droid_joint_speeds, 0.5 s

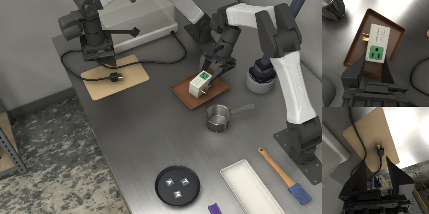R joints 3 34 65 82 91 19, 434 -268 98, -1 -2 -100, 27 96 -2, 56. L joints 90 42 78 71 120 -64, 177 -81 37, 50 16 -85, 38 -93 4, 43. Camera 662 694 1030, -23 -58 -78, -90 43 -5

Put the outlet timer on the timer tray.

[0.00, 0.00, 0.00, 0.00, 0.00, 0.00, 0.25, 0.00, 0.00, 0.00, 0.00, 0.00, 0.00, 0.07]
